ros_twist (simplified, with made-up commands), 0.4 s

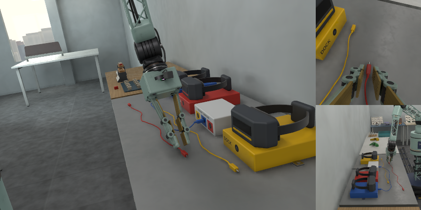R 445 -504 48, -54 -9 -84, -15 99 -1, 23. Camera -330 -309 430, 94 -17 -30, -22 -97 -14

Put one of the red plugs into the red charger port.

twist: {linear: {x: -0.010, y: -0.001, z: -0.022}, angular: {x: 0.03, y: 0.01, z: 0.00}}
gripper: {position: 0.023}
